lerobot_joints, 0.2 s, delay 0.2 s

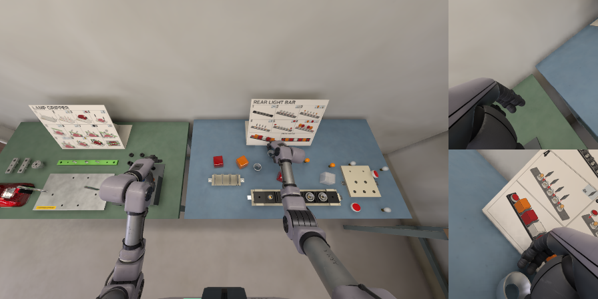R joints 22 6 60 21 -47 -25, 585 -296 30, 0 0 -100, 97 26 0, 51, tips 15 14 124, 23 80 125, 5 81 125, -11 40 66, -27 38 59. L joints -10 14 132 10 -84 10, 400 310 232, 0 0 -100, -100 0 0, 96, tips 15 12 123, 26 -105 124, 5 -106 125, -16 -106 122, -40 -102 103. Torso joints 652. Base. Head 0 66. Camera 220 0 892, 41 0 -91, 0 -100 0
{"right_j1.pos": 21.6, "right_j2.pos": 6.0, "right_j3.pos": 59.6, "right_j4.pos": 20.8, "right_j5.pos": -46.8, "right_j6.pos": -25.2, "right_grip.pos": 53, "right_thumb_x.pos": 15.4, "right_thumb_y.pos": 14.1, "right_thumb_z.pos": 124.4, "right_index_x.pos": 23.5, "right_index_y.pos": 80.0, "right_index_z.pos": 125.2, "right_middle_x.pos": 5.0, "right_middle_y.pos": 80.6, "right_middle_z.pos": 125.4, "right_ring_x.pos": -11.3, "right_ring_y.pos": 40.4, "right_ring_z.pos": 65.7, "right_little_x.pos": -27.0, "right_little_y.pos": 37.5, "right_little_z.pos": 59.2, "left_j1.pos": -10.5, "left_j2.pos": 14.3, "left_j3.pos": 131.8, "left_j4.pos": 9.7, "left_j5.pos": -83.5, "left_j6.pos": 9.5, "left_grip.pos": 100, "left_thumb_x.pos": 15.0, "left_thumb_y.pos": 12.0, "left_thumb_z.pos": 123.1, "left_index_x.pos": 25.9, "left_index_y.pos": -105.5, "left_index_z.pos": 124.4, "left_middle_x.pos": 5.0, "left_middle_y.pos": -106.2, "left_middle_z.pos": 125.3, "left_ring_x.pos": -16.1, "left_ring_y.pos": -106.3, "left_ring_z.pos": 121.7, "left_little_x.pos": -39.7, "left_little_y.pos": -102.0, "left_little_z.pos": 103.2, "t1.pos": 652.1, "forward.pos": 0.0, "left.pos": 0.0, "turn_left.pos": 0.0, "pan.pos": 0.0, "tilt.pos": 65.8}

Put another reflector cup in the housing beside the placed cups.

{"right_j1.pos": 22.0, "right_j2.pos": 5.9, "right_j3.pos": 58.0, "right_j4.pos": 21.1, "right_j5.pos": -45.6, "right_j6.pos": -25.8, "right_grip.pos": 52, "right_thumb_x.pos": 15.4, "right_thumb_y.pos": 14.5, "right_thumb_z.pos": 124.4, "right_index_x.pos": 23.6, "right_index_y.pos": 79.5, "right_index_z.pos": 125.2, "right_middle_x.pos": 5.0, "right_middle_y.pos": 78.7, "right_middle_z.pos": 125.4, "right_ring_x.pos": -11.5, "right_ring_y.pos": 40.4, "right_ring_z.pos": 65.8, "right_little_x.pos": -27.1, "right_little_y.pos": 37.6, "right_little_z.pos": 59.1, "left_j1.pos": -10.5, "left_j2.pos": 14.3, "left_j3.pos": 131.8, "left_j4.pos": 9.7, "left_j5.pos": -83.6, "left_j6.pos": 9.6, "left_grip.pos": 100, "left_thumb_x.pos": 15.0, "left_thumb_y.pos": 11.9, "left_thumb_z.pos": 123.1, "left_index_x.pos": 25.9, "left_index_y.pos": -105.4, "left_index_z.pos": 124.4, "left_middle_x.pos": 5.0, "left_middle_y.pos": -106.2, "left_middle_z.pos": 125.3, "left_ring_x.pos": -16.1, "left_ring_y.pos": -106.3, "left_ring_z.pos": 121.7, "left_little_x.pos": -39.7, "left_little_y.pos": -102.0, "left_little_z.pos": 103.2, "t1.pos": 652.1, "forward.pos": 0.0, "left.pos": -0.1, "turn_left.pos": 0.0, "pan.pos": 0.1, "tilt.pos": 65.8}
